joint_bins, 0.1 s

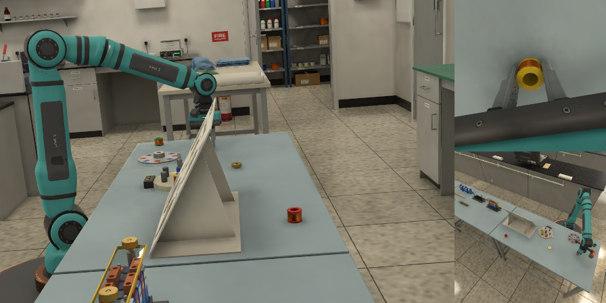R joints -17 -4 117 0 67 -57, 570 154 17, 0 0 -100, -96 27 0, 33. Base. Camera 420 -1960 488, 10 97 -23, 99 -12 -8

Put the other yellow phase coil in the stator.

129 126 126 128 131 127 54 128 128 128
